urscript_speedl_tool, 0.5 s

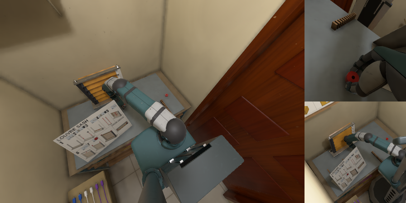R -279 871 480, 10 98 20, 53 12 -84, 24, tips 15 28 124, 21 67 125, 4 68 125. Base. Camera 1695, 0 86 51, 100 0 0

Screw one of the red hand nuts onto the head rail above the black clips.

speedl(in_tool([-0.044, -0.055, -0.179, 0.41, 0.40, 0.93]), a=5)
rq_move(230)
set_thumb([0.002, 0.010, -0.004])
set_index([0.000, -0.006, -0.002])
set_middle([0.000, -0.002, 0.001])
set_base([0.000, 0.000, 0.000])
